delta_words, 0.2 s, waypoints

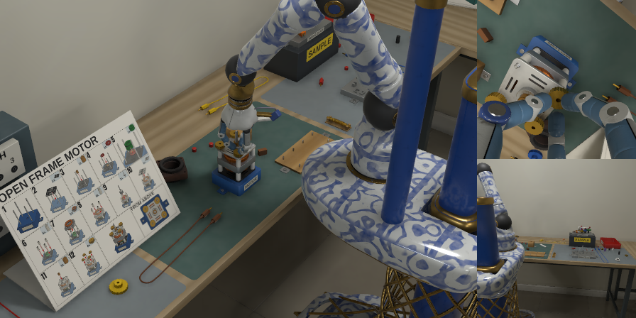R 1 1102 1477, -2 99 15, -56 11 -82, 12, tips 0 -14 147, 12 7 147, -12 7 147. Base. Camera 1257, 0 61 79, 100 0 0

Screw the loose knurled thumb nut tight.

R down 1 away 1 ccw 28 tipright 4 open 1t500500500i500500500m500500500 B500500500
